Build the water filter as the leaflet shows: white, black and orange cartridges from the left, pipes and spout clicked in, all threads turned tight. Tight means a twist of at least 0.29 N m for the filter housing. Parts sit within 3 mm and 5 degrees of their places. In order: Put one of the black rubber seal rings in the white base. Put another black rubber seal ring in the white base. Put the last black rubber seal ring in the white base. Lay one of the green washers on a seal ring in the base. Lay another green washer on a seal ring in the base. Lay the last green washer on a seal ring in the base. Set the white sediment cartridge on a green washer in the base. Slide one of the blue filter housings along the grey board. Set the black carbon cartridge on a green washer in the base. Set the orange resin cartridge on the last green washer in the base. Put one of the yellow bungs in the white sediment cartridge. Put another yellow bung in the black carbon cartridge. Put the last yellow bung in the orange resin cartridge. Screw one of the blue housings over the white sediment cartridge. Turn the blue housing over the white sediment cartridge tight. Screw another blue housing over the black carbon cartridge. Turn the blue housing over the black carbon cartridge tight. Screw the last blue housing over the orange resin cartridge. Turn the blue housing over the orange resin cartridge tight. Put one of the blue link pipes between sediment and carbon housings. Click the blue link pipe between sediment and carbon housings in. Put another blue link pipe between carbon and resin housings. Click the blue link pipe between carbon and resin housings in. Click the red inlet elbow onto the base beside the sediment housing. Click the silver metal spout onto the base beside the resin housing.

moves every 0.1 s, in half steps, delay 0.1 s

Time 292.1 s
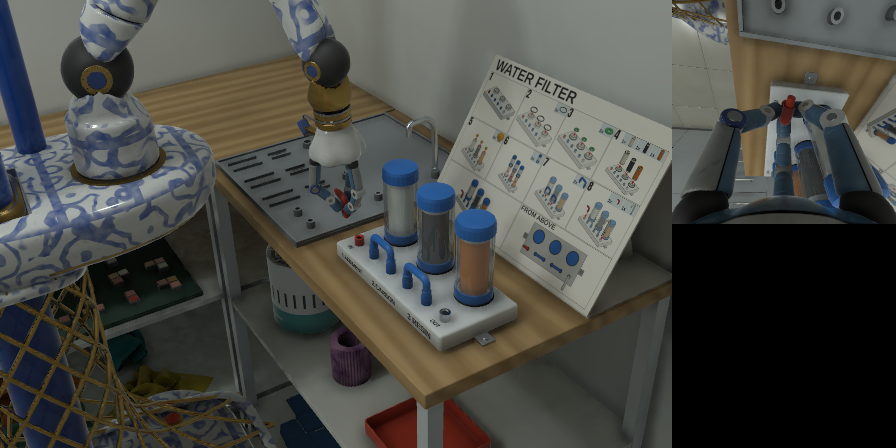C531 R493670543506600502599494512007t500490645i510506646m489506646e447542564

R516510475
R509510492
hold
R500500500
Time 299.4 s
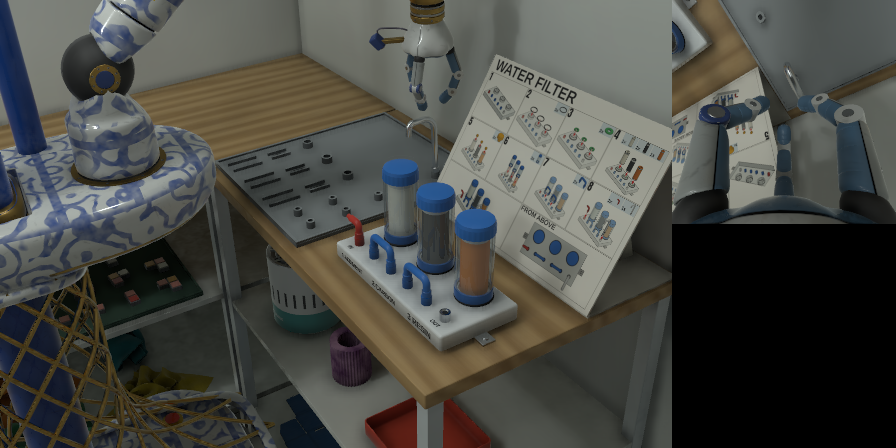C531 R535647600502600504545496589037t500473646i523513646m477513646e459557583

R513524521503496497500
R505514509
hold
R501500499
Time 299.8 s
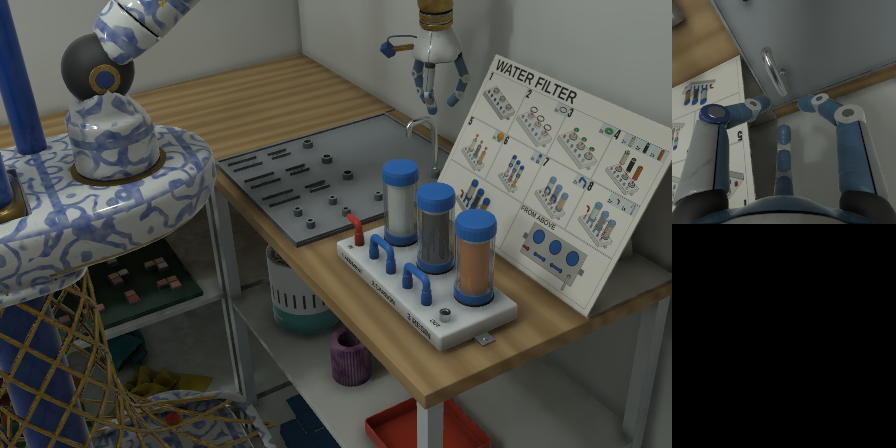C531 R539652606503600505539494592037t500473646i523513646m477513646e463563585

hold
hold
hold
R497526497
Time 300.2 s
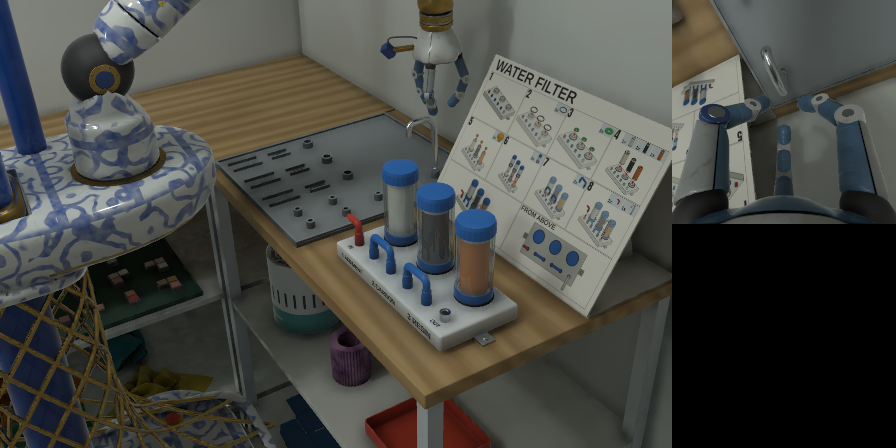C531 R539652606503600506539494592037t500473646i523513646m477513646e463563585

R496554496
R497572497
R497578500
R496574504
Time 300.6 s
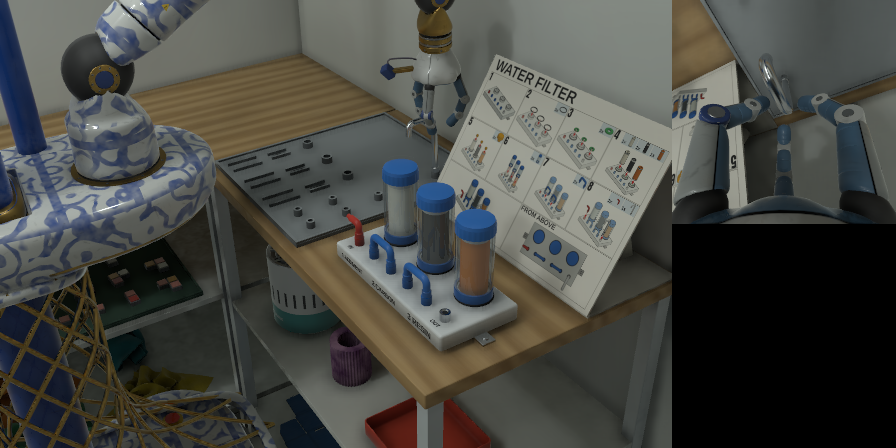C531 R538664605503600505539494592037t500473646i523513646m477513646e465566586

R495566507e512530516
R496550504
R497534503
R499516499
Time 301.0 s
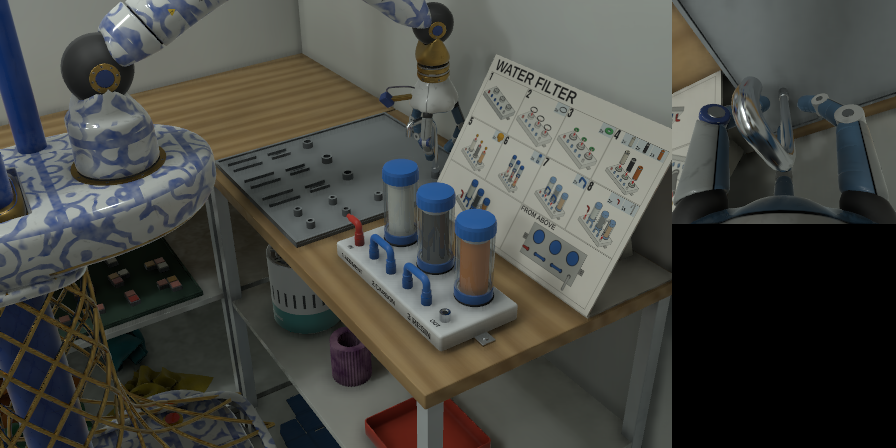C531 R538677606503600505539494592037t500473646i523513646m477513646e468573588

hold
R500500500
hold
Rt500502500i498499500m502499500
Rt500504500i496498500m504498500
hold
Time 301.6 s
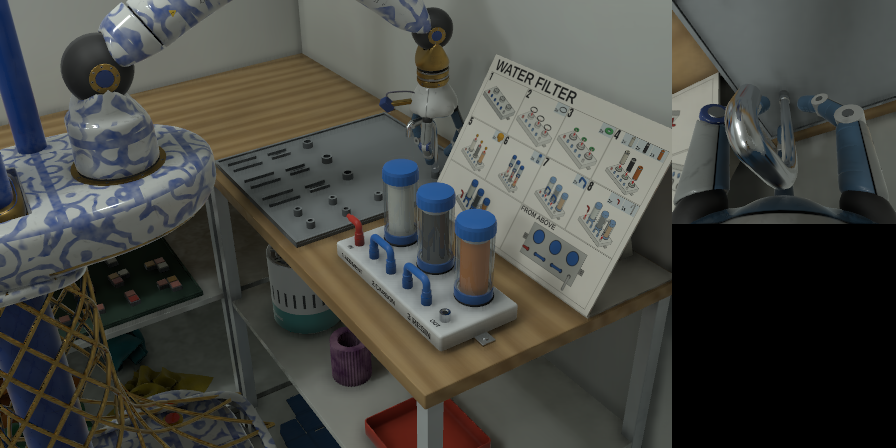C531 R538678606503600506539494592036t500474646i523513646m478513646e468574588

Rt500504500i496498500m504498500
Rt500504500i496498500m504498500
Rt500504500i496498500m504498500
Rt500504500i496498500m504498500
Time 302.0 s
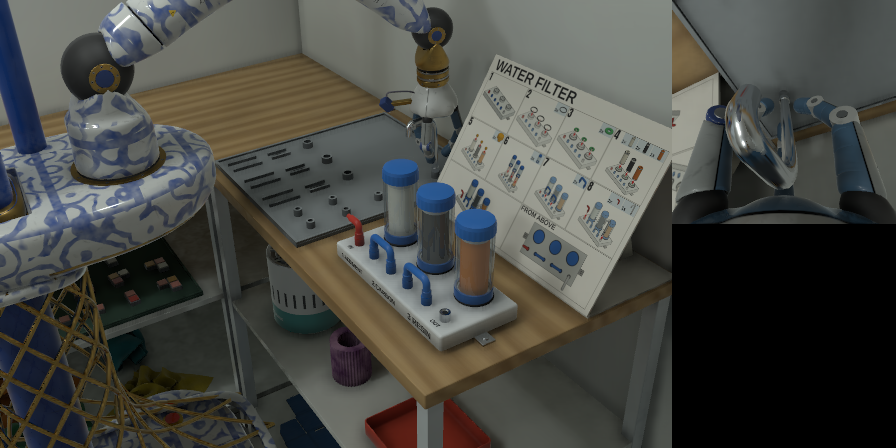C531 R538678606503600506539494592026t500479646i518510646m482511646e468574588

Rt500504500i496498500m504498500
Rt500504500i496498500m504498500
Rt500504500i496498500m504497500
Rt500504500i496498500m504497500
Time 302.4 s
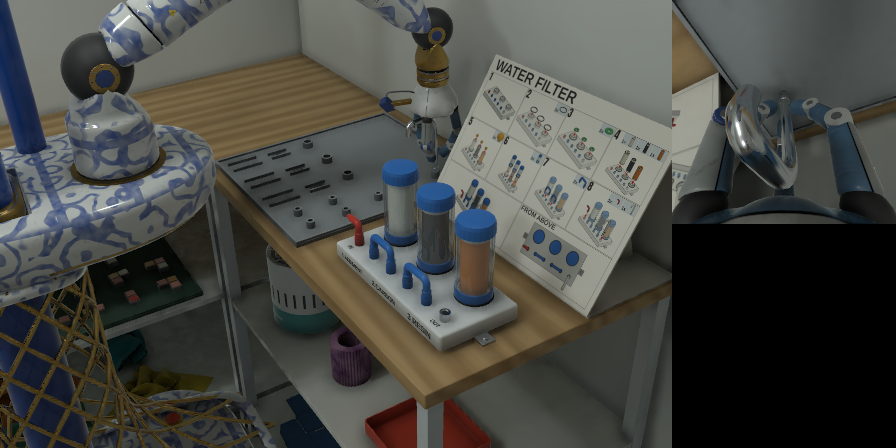C531 R538678606503600506539494592016t500484646i514508646m487508646e468574588

Rt500504500i496498500m504497500
Rt500504500i496497500m500499500
Rt500504501i500500499m500500499
Rt500504500i501500499m500501499
